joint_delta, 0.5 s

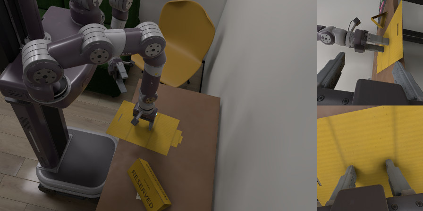R joints -29 74 7 101 2 -2 -55, 360 -24 14, 0 0 -100, 99 -15 0, 60. L joints 70 88 54 63 -125 -75 -110, 228 136 73, 53 -85 1, 0 -1 -100, 94. Torso joints 831. Base. Camera 411 -709 1083, 0 60 -80, 98 17 13

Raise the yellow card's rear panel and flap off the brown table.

R481495519529478455465501 L501498501502500501499500
